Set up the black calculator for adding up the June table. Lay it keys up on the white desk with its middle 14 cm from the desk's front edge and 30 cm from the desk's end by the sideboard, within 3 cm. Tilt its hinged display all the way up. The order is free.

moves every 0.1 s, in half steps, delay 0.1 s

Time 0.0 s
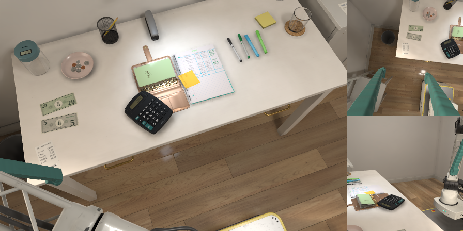C567 R389696277500600500594500533190e504624233

hold
R506502505
R514506514500498500500
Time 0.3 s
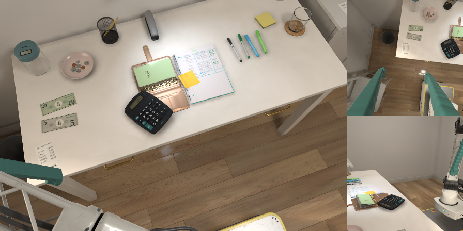C567 R389696277500600500594500533190e504624232

R530514533500494500500
R547524553500490500495
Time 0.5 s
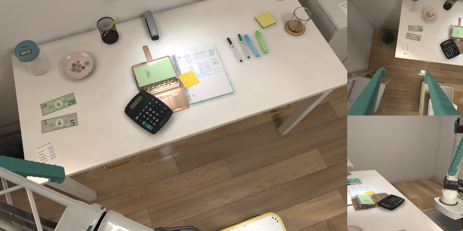C567 R392697281500600500594500535190e507623233

R561528567501488498500
R569530577501488498500
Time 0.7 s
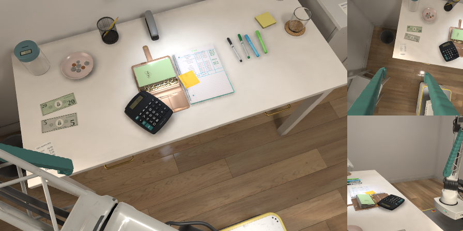C567 R396700286500600500592500538185e510622234

R572534579500488497500
R572534579501486498496
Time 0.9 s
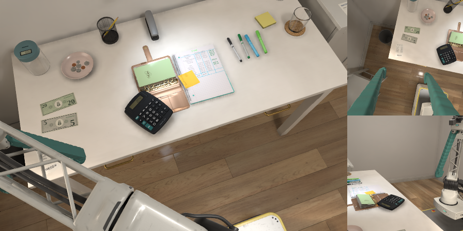C567 R406704297501600499590500544185e517619238

R570534578503486497500
R573534578503488497500
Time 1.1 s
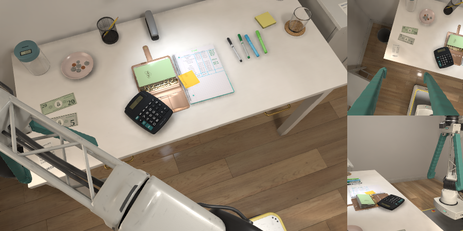C567 R411707303501600499588500547181e520618240

R572536579503488497500
R572532579503486497496
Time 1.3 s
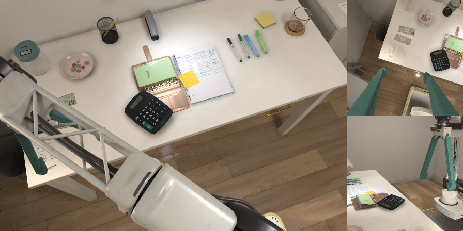C567 R419711312502600499586499551181e524617242

R571534581503486497500
R572536579504488495500
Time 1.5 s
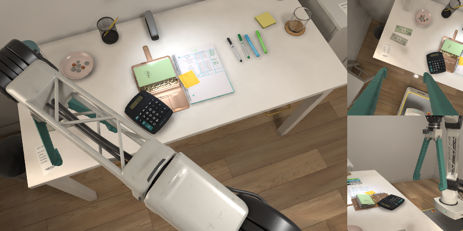C567 R429716322502600499582499557177e529616246

R572534579505488497500
R570536578503486497496
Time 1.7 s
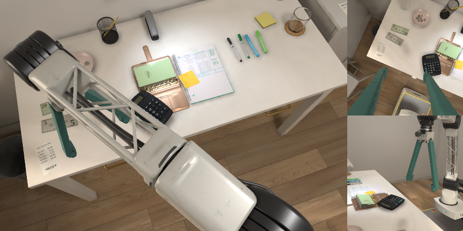C567 R436720331503600499579498561177e532615249

R572536579503486497500
R572536579504488495497
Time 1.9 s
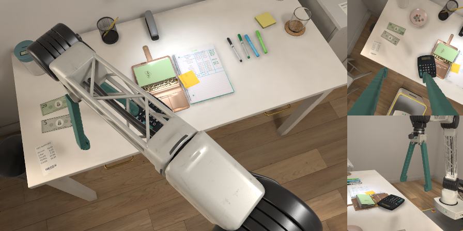C567 R442723337503600499577498564173e533615251

R572534579504488495500
R570536578503486497500
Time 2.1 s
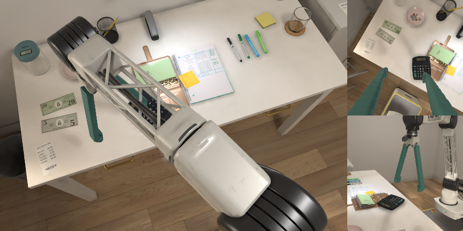C567 R452728348504600500573497568170e537616256

R567544575503486497500
R566554571503488497500
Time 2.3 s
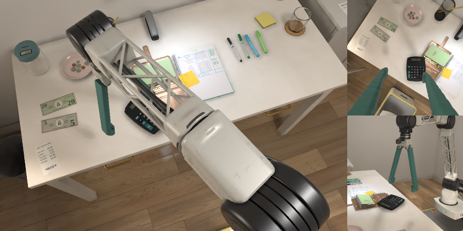C567 R459732356504600500569497572170e539617260

R556570563504488495500
R545578552505488497497
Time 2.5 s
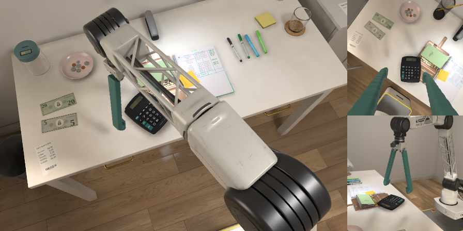C567 R464737362505600500567497575170e539617262

R533576536504492498500
R522562524503494497500
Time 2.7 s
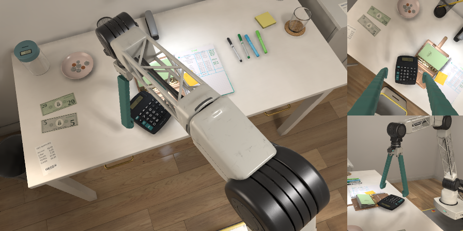C567 R469748368506600501563496578170e540619267

R511542512
R503522503
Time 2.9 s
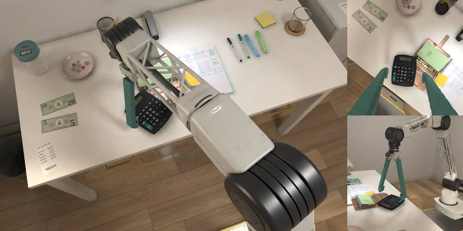C567 R471753369507600501562495579167e540620268

R500506500
hold
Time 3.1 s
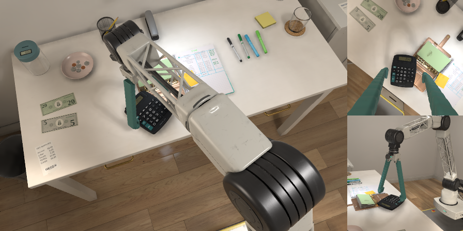C567 R471754369507600502562495579167e539620268

R500500500
hold
hold
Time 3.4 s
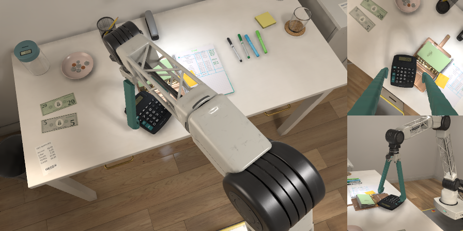C567 R471754369507600502562494578167e539620268

R494510498
R488520498
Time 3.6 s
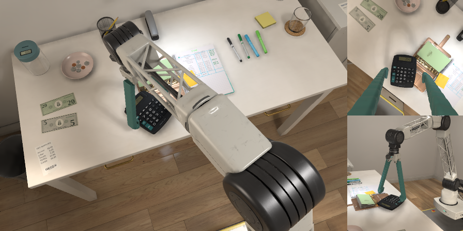C567 R471754369507600502562494578167e539620268

R487532500502500501500
R490536499
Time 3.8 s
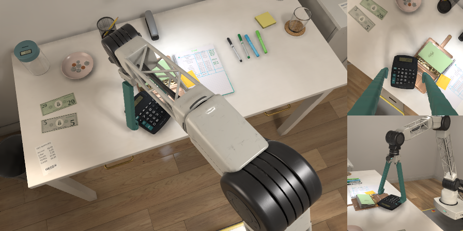C567 R469758369507600502562494578167e538621268

R496532499
R499524502499500502465
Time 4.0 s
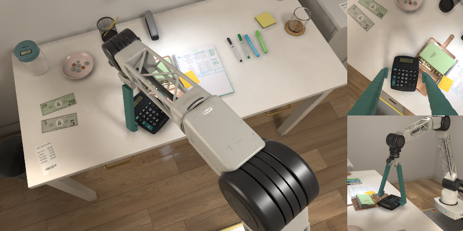C567 R468761369507600502562494578167e538621269

R502514501
R500508500
